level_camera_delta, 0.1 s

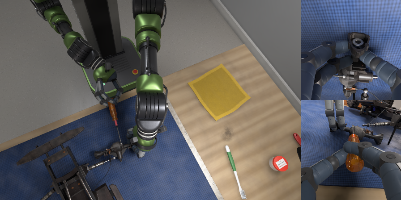R -101 668 249, 29 12 -95, -88 -36 -32, 1, tips 0 -10 144, 12 -1 143, -12 17 145. L -20 694 104, -32 95 1, 31 12 -94, 9, tips 0 20 144, 12 -9 145, -12 -4 145. Camera 722, 6 93 36, 100 -6 0

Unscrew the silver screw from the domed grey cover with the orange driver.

R498498498514506451499t500528483i500497498m500459473 L500501500500500500491t500467483i500534475m500522487
